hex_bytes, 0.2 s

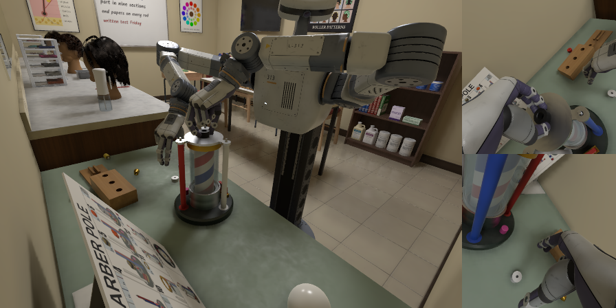R -178 366 729, -1 100 0, -35 0 -93, 94, tips 15 -8 124, 23 101 126, 7 102 125, -10 40 66, -22 39 60. L -61 222 595, -3 100 3, 91 1 42, 20, tips 14 -28 124, 24 -62 126, 5 -63 125, -10 -43 56, -22 -42 51. Base. Camera 470, 2 44 90, 100 -5 0

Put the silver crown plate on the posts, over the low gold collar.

8007FF8268008007E40F980A8437FF8027D07FF8017B78008008008008008008007FE7FE803800800800F387FE83480D8067E18098007E9806800800800800800800800800800
